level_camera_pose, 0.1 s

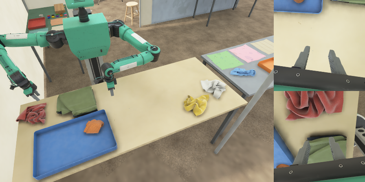R -762 909 839, 16 99 6, -35 0 94, 45. L -202 872 847, 0 100 1, -26 -1 96, 45. Base. Camera 1870, -1 72 70, 100 2 0
R309727460516599506465500594045 L450718462500600501474499596045 B500500500

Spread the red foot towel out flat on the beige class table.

R308730461515599505470500595045 L449718462
